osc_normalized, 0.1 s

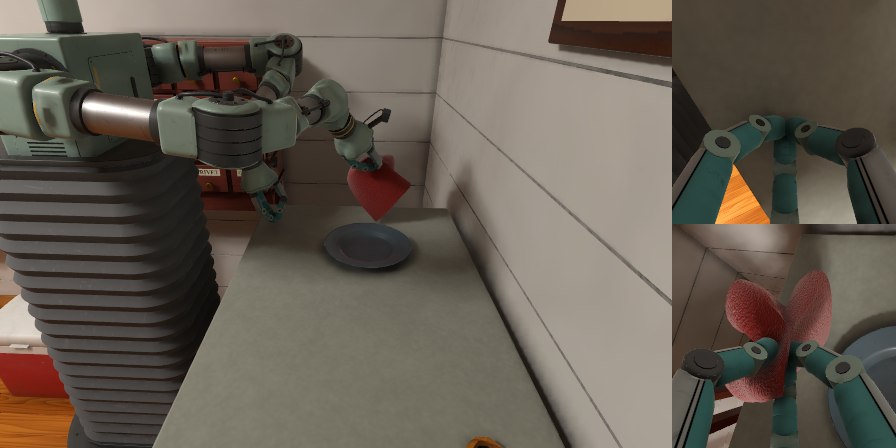R 641 112 182, 47 52 -71, -13 -75 -64, 0, tips 0 -13 147, 5 2 147, -5 4 147. L 386 91 40, 29 6 -96, 94 17 29, 0, tips 0 9 147, 6 -3 147, -7 -3 147. Camera 584 -812 500, -3 88 -47, 100 4 1

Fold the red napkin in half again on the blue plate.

[-0.012, -0.063, -0.012, 0.010, -0.002, 0.000, 0.47, 0.000, 0.000, 0.000, 0.000, 0.000, 0.000, 0.000, 0.000, 0.000, 0.000, 0.000, 0.000, 0.000, 0.000, 0.000, 1.00, 0.000, 0.000, 0.000, 0.000, 0.000, 0.000, 0.000, 0.000, 0.000]
